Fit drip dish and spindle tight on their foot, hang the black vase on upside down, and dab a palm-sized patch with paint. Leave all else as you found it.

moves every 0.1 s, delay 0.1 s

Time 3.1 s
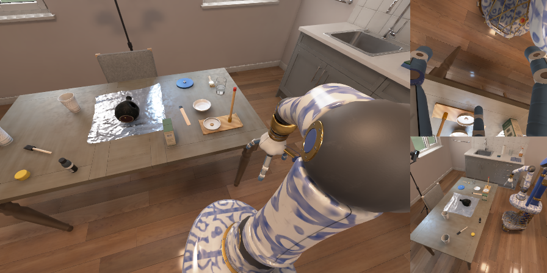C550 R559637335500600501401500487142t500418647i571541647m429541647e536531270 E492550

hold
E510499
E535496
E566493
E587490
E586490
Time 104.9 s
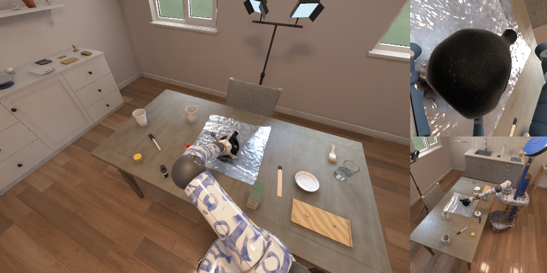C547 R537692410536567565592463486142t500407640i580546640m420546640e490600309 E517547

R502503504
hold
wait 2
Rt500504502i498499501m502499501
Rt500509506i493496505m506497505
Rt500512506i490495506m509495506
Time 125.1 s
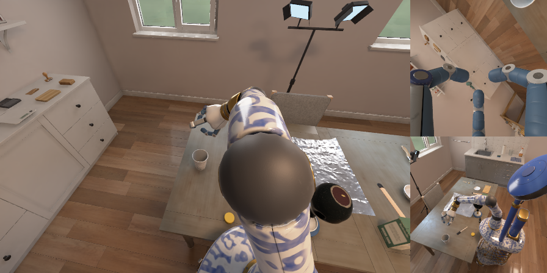C547 R495610368435569532493537407033t500476633i521512633m479512633e516541273 E517547

R499503494508483491500
R499504492511475488500
R500504491513468486500
R500505492515463485500e494506510
R500505493516460486500e494507511
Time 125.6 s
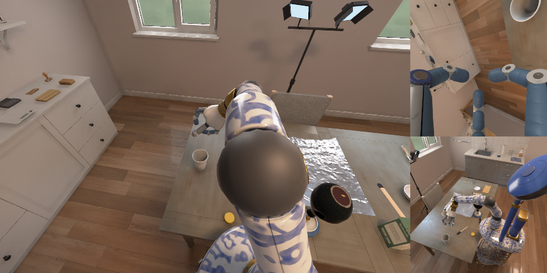C547 R494613363440579517546550427033t500476633i521512633m479512633e515542276 E517547

R500505494516459487500e495506511
R501504495515459489500e497506511
R501504496515459490500e497506510
R501504497515458491500e498506509
R501504497514458493500e498505509
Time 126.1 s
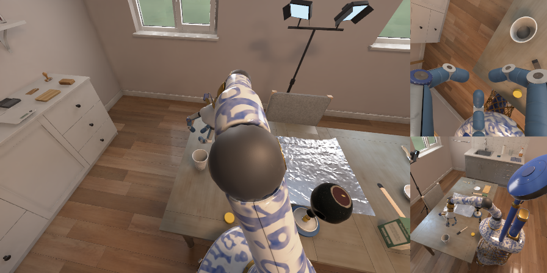C547 R495615360452588500587548489033t500476633i521512633m479512633e514545280 E517547

R501504498513457494500e498505509
R502504498513457494500e499504507
R502504499513457495500e499504506
R503504499512457496500e499503505
R503504500511456497500e500503505
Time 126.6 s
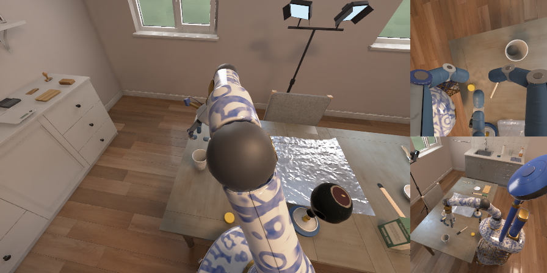C547 R496618359469595489563529572033t500476633i521512633m479512633e513548285 E517547

R503504500511456497500e500502503
R503504501511456497500
R503504502510456497500
R504505502510456497500
R505505503509456497500
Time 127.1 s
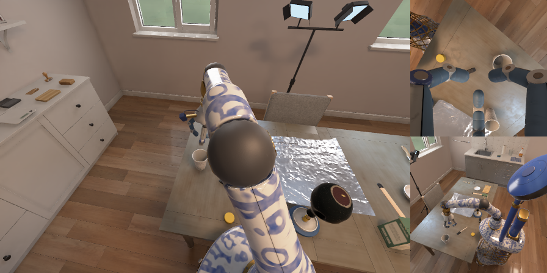C547 R498621360485598489489509599033t500476633i521512633m479512633e514548286 E517547

R506505504509456497500
R507505505509456496500e500498497
R507505505508460496500e499498496
R506505505506466496500
R505503505504475497500
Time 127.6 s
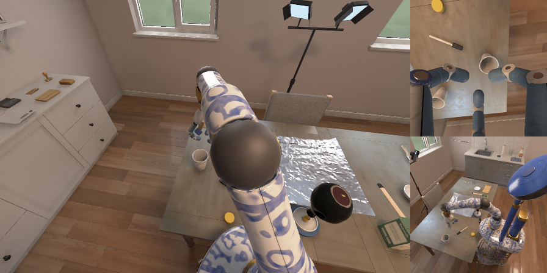C547 R502624363498600497424501565033t500476633i521512633m479512633e515547285 E517547

R504502504503485498500
R502501502502493499500
hold
hold
hold
R503505498500499500500
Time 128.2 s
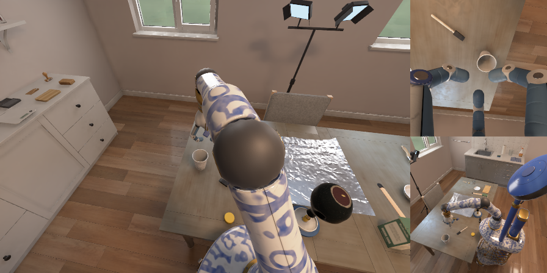C547 R503624364500600500415500553033t500476633i521512633m479512633e515546285 E517547

R508513495500496499500
R515525492499490497500
R522536489499484495500
R527546487499479495500
R532552484498474495500
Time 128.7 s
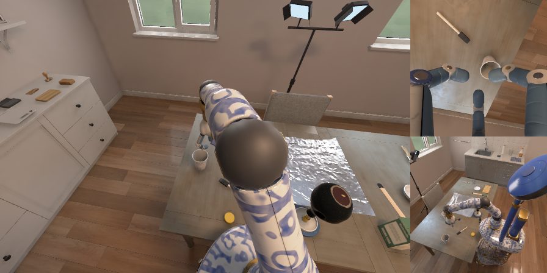C547 R509635361505600499409505541033t500476633i521512633m479512633e516546284 E517547

R533554483497469495500e501505509
R533554484496467497500e502507513
R533554484496465499500
R533553483496464501500
R533553483497464504500
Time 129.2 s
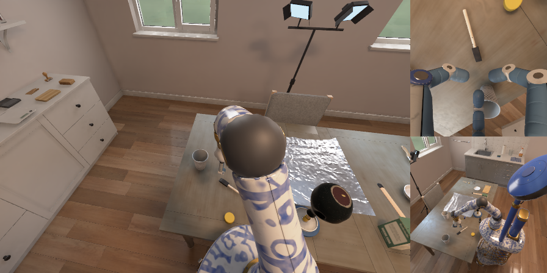C547 R527664352512599498402511484033t500476633i521512633m479512633e519549291 E517547

R532552484498466506500
R531551485499470506500
R528548486500474506500
R521540489501481505500
R514531493501489504500
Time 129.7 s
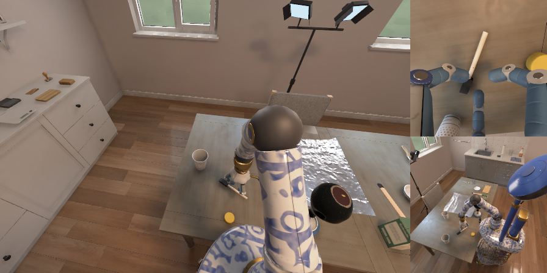C547 R544692343504600499427502431033t500476633i521512633m479512633e536557307 E517547

R508521496501494502500
R503512499
R501505500
hold
hold
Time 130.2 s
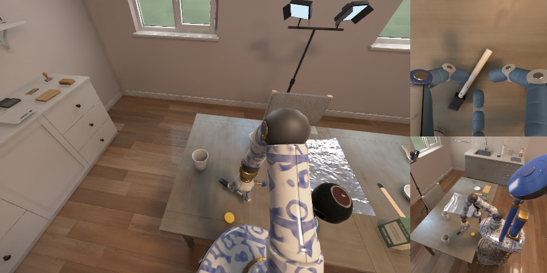C547 R548703341501600500436501424033t500476633i521512633m479512633e544563314 E517547

hold
R502501497
R505503494
R509505492500499501500
R510508490500498501500
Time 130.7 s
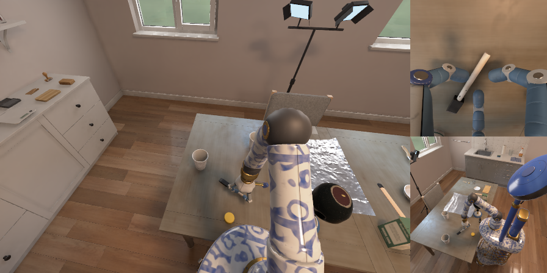C547 R550704339500600500436501423033t500476633i521512633m479512633e547564314 E517547

R507510492
R503512496
R501511499
R501508500
hold
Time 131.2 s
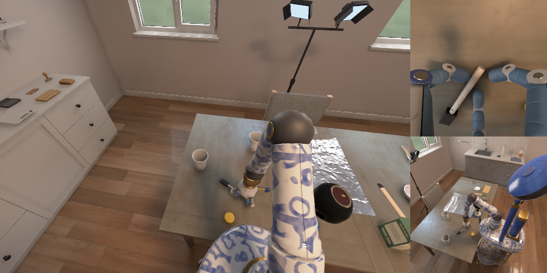C547 R552709337500600500437500423033t500476633i521512633m479512633e549567316 E517547

R500501500
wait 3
R500501500
R500502500
R500504500
R500505500
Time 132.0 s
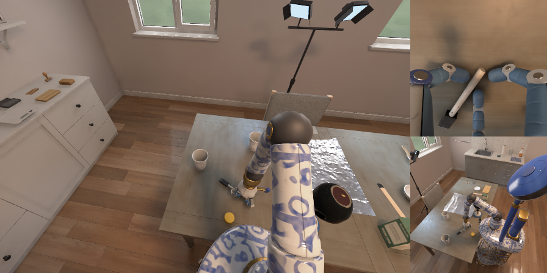C547 R552711337500600500437500423033t500476633i521512633m479512633e549569318 E517547

R500505500
R500500500
hold
hold
hold
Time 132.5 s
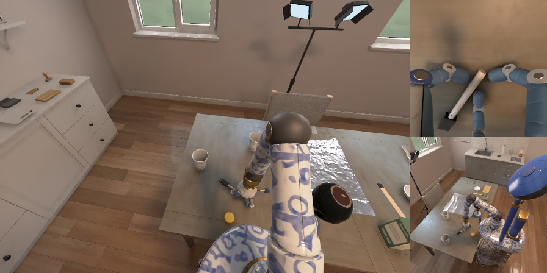C547 R552711337500600500437500423032t500476632i521512632m479512632e549569318 E517547

Ri500499500
Rt500499500
Rt500500501i499499500m501499500
Rt500504500i496498500m504498500
hold
Rt500504500i496498500m504498500
Rt500503500i496498500m504498500
Rt500503500i496498500m504498500
Rt500503500i496498500m504498500
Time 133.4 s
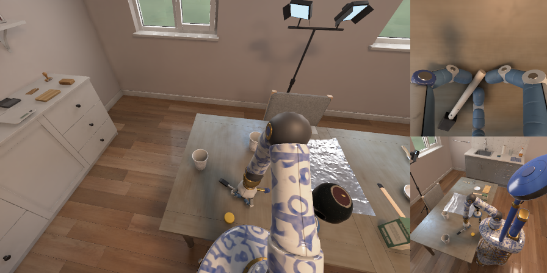C547 R552712337500600500437500423022t500481632i516509632m484510632e549570318 E517547

Rt500503500i496498500m504497500
Rt500504500i496498500m504497500
Rt500499500i496497500m504497500
Ri496497500m504497500
Ri496497500m505497500
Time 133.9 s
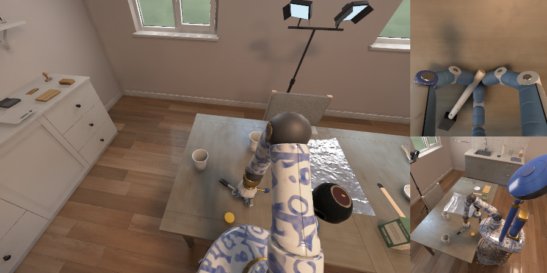C547 R552711337500600500437500423013t500483633i511507633m489507633e549569318 E517547

Ri500499500m505497500
Ri501500500m505497500
Rm505497500
Rt500506497i493496495m505496495
Rt500512493i485491488m512492488
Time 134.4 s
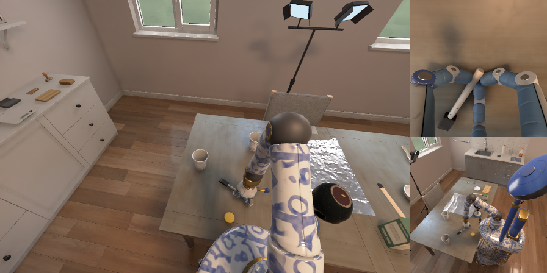C547 R552711337500600500437500423009t500481633i510506633m495504633e549569318 E517547

Rt500517489i479488481m517488480
hold
Rt500517490i481489483m518489482
Rt500516490
hold
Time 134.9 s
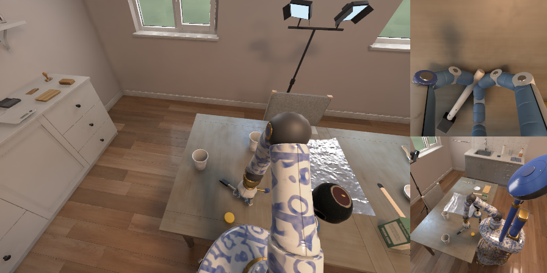C547 R552712337500600500437500423004t500484632i506504631m496504631e549570318 E517547

hold
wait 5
R500497500
R500493500
R501486501500502500500
R503479505499505500500
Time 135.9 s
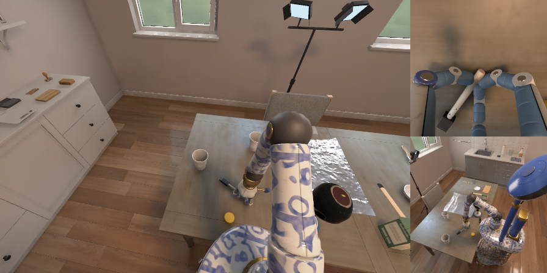C547 R552709337500600500436500423004t500484632i506505631m495504632e549567316 E517547

R507471513499511501500
R511467520499519502500
R515466527499528503500
R516468532498533505500
R516470533498536506500e505496496
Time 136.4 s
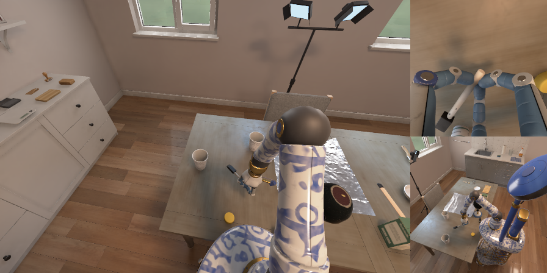C547 R556695345497600500417498444004t500484632i506505631m495504632e551559310 E517547

R515472533498537507500e503498498
R512474531498536508500
R512476529498536509500
R512477528498536510500
R510478528498535511500
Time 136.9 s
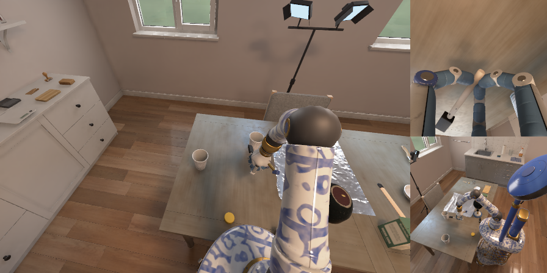C547 R564679364482598503403482515004t500484632i506505631m495504632e555559309 E517547

R510478528497535513500
R509479528497534514500
R509480528497533516500
R508480528497533517500e513508504
R507480528497532518500e512508503
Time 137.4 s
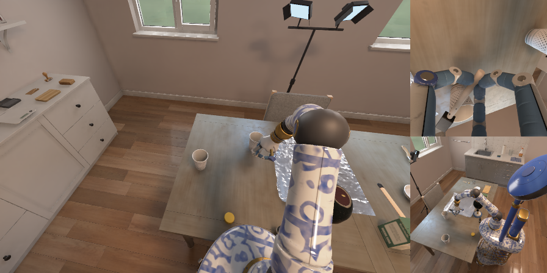C547 R568668378465593514434465566004t500484632i506505631m495504632e561562310 E517547

R506480529498532520500
R507480529498531521500
R506481530498529523500
R504480532498528525500
R504480533498526527500
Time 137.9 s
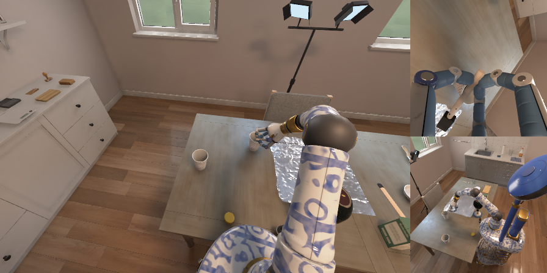C547 R571657394447577536496456590004t500484632i506505631m495504632e569567312 E517547

R504480535499524528500
R503480537499523529500
R501480540500521530500
R500481542501518530500
R499487537501514526500
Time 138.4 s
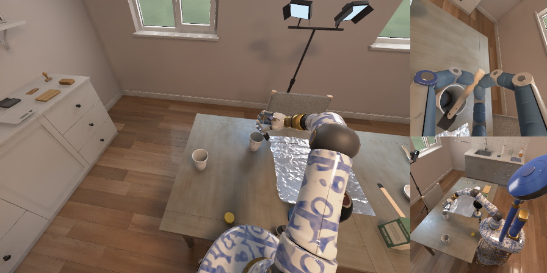C547 R572645415435547560555474579004t500484632i506505631m495504632e578577314 E517547

R499493529502510519500
R498498518502506511500
R498503509501503505500
R499503503
hold
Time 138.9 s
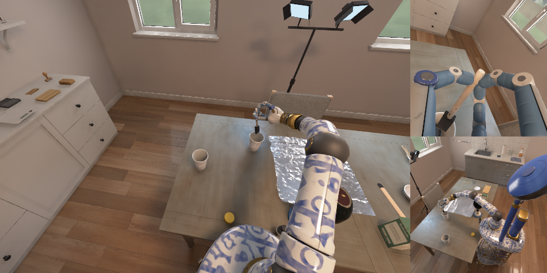C547 R572641428435526571572492569004t500484632i506505631m495504632e582588318 E517547

hold
hold
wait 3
R500500500500500501500
hold
R500501500500500500500
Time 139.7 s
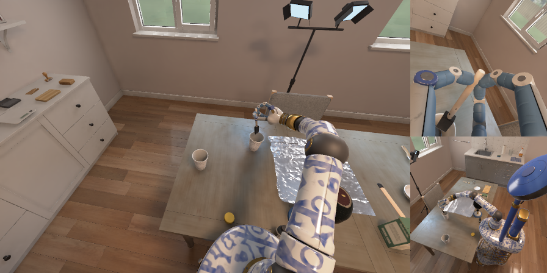C547 R572642428435525571572493569004t500484632i506505631m495504632e582588318 E517547

R500504499500500499500
R501511499499500499500
R502520499498500499500
R502528499498500498500e499515506
R502536498e500521507
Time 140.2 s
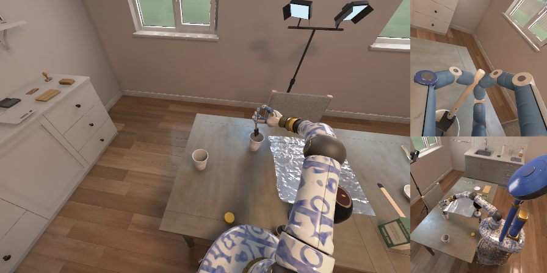C547 R573650428435528571572493569004t500484632i506505631m495504632e582593319 E517547

R502540497499500499500
R504539498
R503535498
R501528498
R501520498
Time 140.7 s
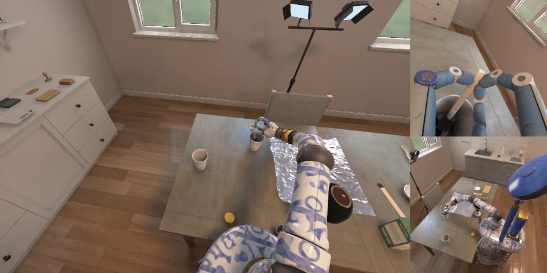C547 R573668427435529570572493569004t500484632i506505631m495504632e584604321 E517547

R501514499
R501508500
hold
R500497500
R499491500
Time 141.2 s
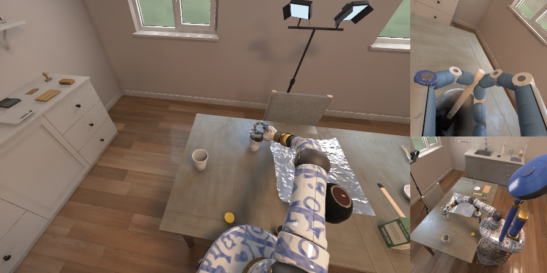C547 R574673427435529570572493569004t500484632i506505631m495504632e585609322 E517547

R499483501
R498472501
R498463501
R497454502
R499451500499500500500
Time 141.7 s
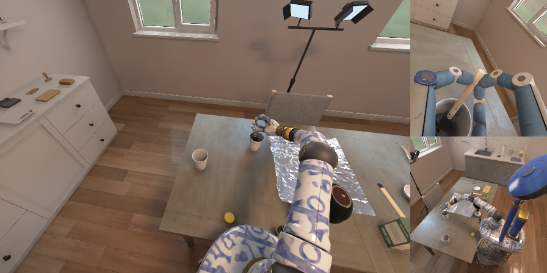C547 R573657427436529571572492569004t500484632i506505631m495504632e583596320 E517547

R505452494496500499500e492463492
R513458484492500499500
R522466472485501499500
R532475462479503498500
R538482455474506496500
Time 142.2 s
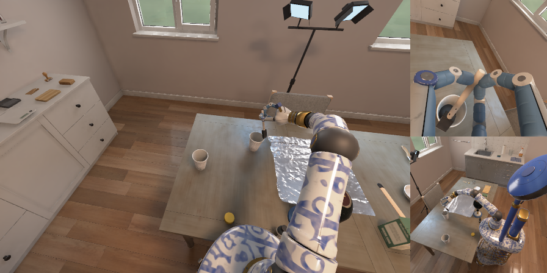C547 R580638419437541566574503568004t500484632i506505631m495504632e581580315 E517547

R540487452470509495500
R541491451468513494500
R542495450467516493500
R542498450469519491500e484484494
R540502451472520490500
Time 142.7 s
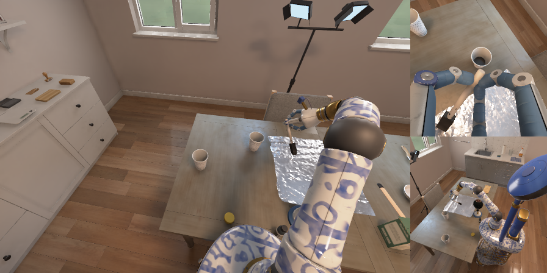C547 R602633392456577546588526540004t500484632i506505631m495504632e577564306 E517547

R536505453476519491500
R532507456481516492500
R523508463487511494500
R513507472492506496500
R506506482
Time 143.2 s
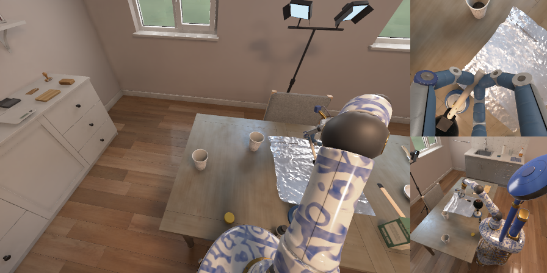C547 R619636369478594527598522505004t500484632i506505631m495504632e571558303 E517547

R502504490
hold
hold
hold
hold
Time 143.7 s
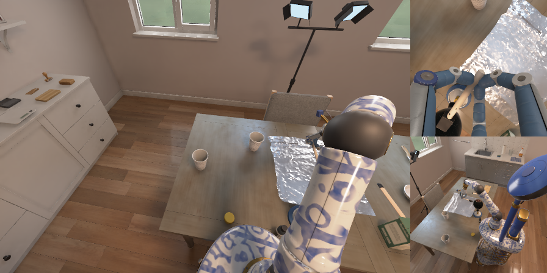C547 R620637365479594526598520504004t500484632i506505631m495504632e570556301 E517547

hold
hold
hold
hold
hold
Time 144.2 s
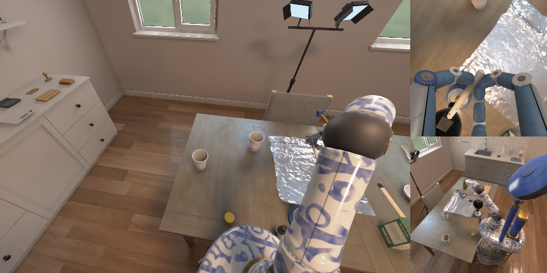C547 R620637365479594525598520504004t500484632i506505631m495504632e570556301 E517547

hold
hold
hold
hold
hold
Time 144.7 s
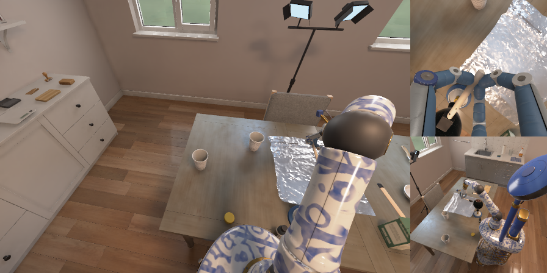C547 R620637365479594525598520504004t500484632i506505631m495504632e570556301 E517547

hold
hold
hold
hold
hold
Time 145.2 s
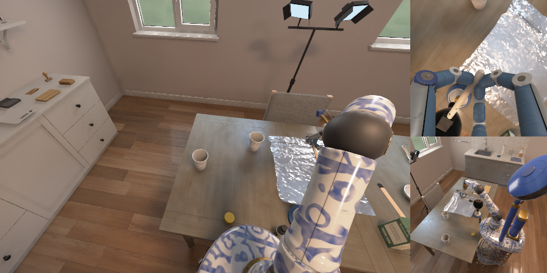C547 R620637365479594525598520504004t500484632i506505631m495504632e570556301 E517547

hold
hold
R504499501
R507500499
R506504486
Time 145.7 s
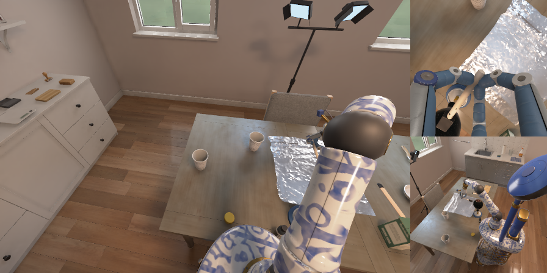C547 R621637365479594525598520504004t500484632i506505631m495504632e570556302 E517547

R502507474
R499505479
R500501495
R501496514
R500495526
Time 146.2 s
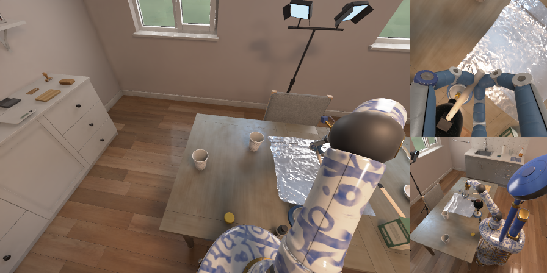C547 R622638360479594525598521504004t500484632i506505631m495504632e571555300 E517547

R499504524498500500500
R498514511496499500500
R498514490497499500500
R499509475
R499504480
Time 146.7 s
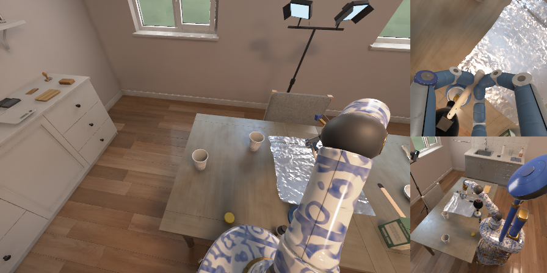C547 R621643362479595521598521504004t500484632i506505631m495504632e572559303 E517547

R500501495
R500497514
R500496526498500500500e502516516
R499510523494500500500e503525523
R498524511490499500500
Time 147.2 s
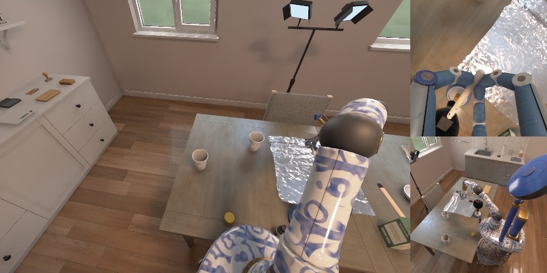C547 R621643366479596519598521503004t500484632i506505631m495504632e572560305 E517547

R499521490492499500500
R500509474
R499501478
R499500494
R500499515
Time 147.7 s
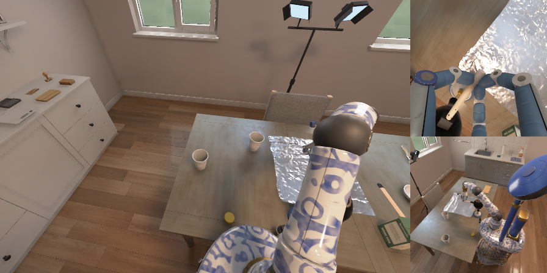C547 R620650360479597510598521502004t500484632i506505631m495504632e572563308 E517547

R500499527499500500500
R499509522496500500500
R498519507493499500500
R499516487495499500500
R500506474
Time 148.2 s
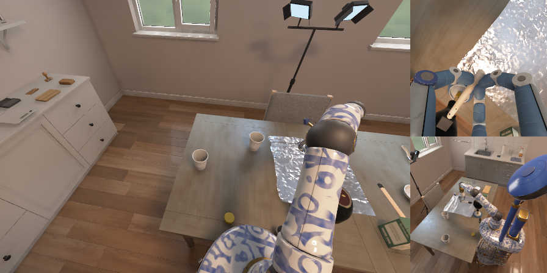C547 R620655367478598503598521502004t500484632i506505631m495504632e574572313 E517547

R500500478
R500499494
R500499515
R499501527499500500500
R498511521495500500500
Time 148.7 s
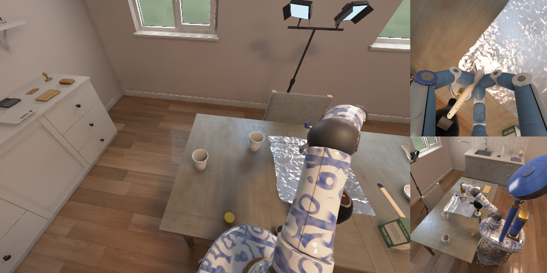C547 R620655365479598503598521502004t500484632i506505631m495504632e573570312 E517547

R498520505493499499500
R499515485495499499500
R500504473
R501499479
R500499495
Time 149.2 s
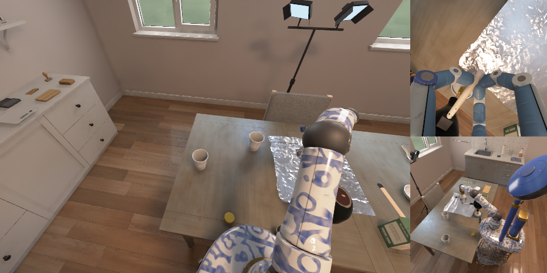C547 R619661361479598495598521501004t500484632i506505631m495504632e573574315 E517547

R500501514
R499503526499500500500
R498512519496499500500
R498520503493499500500
R499513484495499500500e495504504
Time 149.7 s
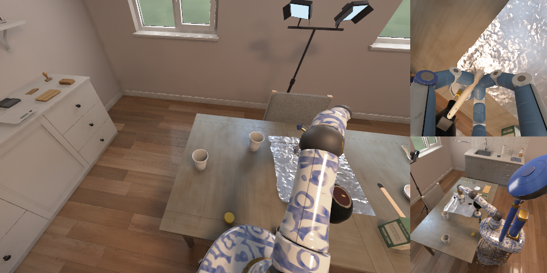C547 R619665367479597489598521501004t500484632i506505631m495504632e576583319 E517547

R500502473
R500497479500500500500
R501499494
R500502515
R499504526
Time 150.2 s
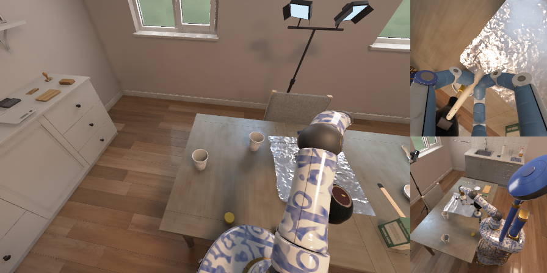C547 R619666362479597487598521501004t500484632i506505631m495504632e574581319 E517547

R498508518500499500500
R497510501
R498505483
R500498472
R501497479
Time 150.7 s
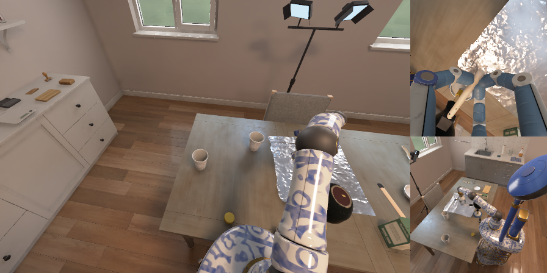C547 R618669360479597487598521501004t500484632i506505631m495504632e573580318 E517547

R500499494
R499502514
R498504526
R497508518500498500500
R497510500
